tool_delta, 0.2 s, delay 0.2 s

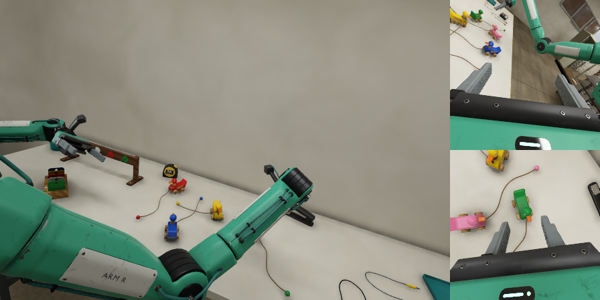R 213 457 686, -13 85 51, 76 -25 60, 54. L -414 386 776, 85 13 -51, -39 -49 -77, 110. Camera 1451, 6 35 94, 99 -17 0

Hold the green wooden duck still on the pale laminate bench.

R486504500501500497503 L500500500500500500500
